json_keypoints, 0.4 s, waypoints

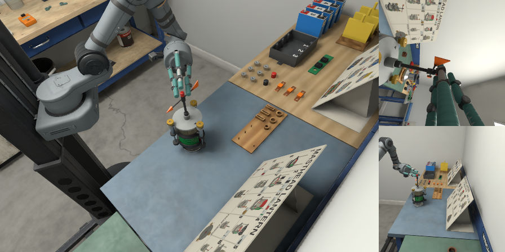R 473 -194 1129, -16 -99 0, 85 -14 51, 27. Base. Camera 411 -763 1667, 7 62 -78, 96 -26 -12
{"arm": {"points": [492.9, -75.4, 1129.4, 453.1, -190.4, 1116.9, 493.4, -197.2, 1140.9]}, "base": [0.0, 0.0, 0.000]}

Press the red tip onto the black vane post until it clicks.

{"arm": {"points": [493.0, -75.2, 1147.9, 453.4, -190.0, 1133.3, 493.2, -197.1, 1157.6]}, "base": [0.1, 0.0, 0.000]}
